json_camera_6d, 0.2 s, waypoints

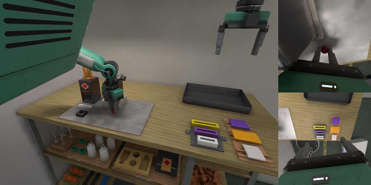R 340 -144 495, 1 91 42, 99 4 -11, 110. L -129 86 719, 0 91 42, 75 28 -60, 25. Base. Camera 1223, -1 -91 -42
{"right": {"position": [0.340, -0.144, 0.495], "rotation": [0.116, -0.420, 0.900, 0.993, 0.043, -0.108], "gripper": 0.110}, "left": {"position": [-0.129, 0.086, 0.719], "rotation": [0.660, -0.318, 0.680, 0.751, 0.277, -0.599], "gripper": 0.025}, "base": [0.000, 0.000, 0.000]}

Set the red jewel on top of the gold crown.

{"right": {"position": [0.340, -0.144, 0.494], "rotation": [0.116, -0.419, 0.900, 0.993, 0.044, -0.108], "gripper": 0.110}, "left": {"position": [-0.129, 0.048, 0.703], "rotation": [0.661, -0.318, 0.680, 0.751, 0.276, -0.600], "gripper": 0.000}, "base": [0.000, 0.000, 0.000]}
